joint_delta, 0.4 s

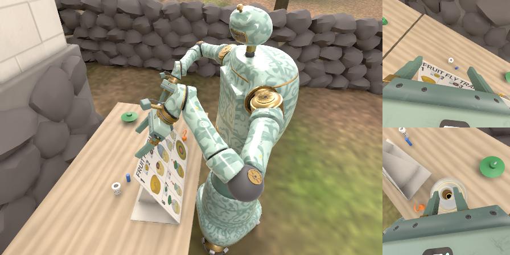R joints 62 73 -71 138 72 -63 -132, 414 -205 972, 47 39 -79, 64 -77 -1, 34. L joints 75 63 -48 130 96 -114 -83, 499 289 1139, 68 3 -74, 5 -100 1, 110. Torso joints 337. Base. Camera 424 849 1631, -13 -78 -62, -99 12 5

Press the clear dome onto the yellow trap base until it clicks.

R496505499501498506496496 L500500500500500499501500 B500500500
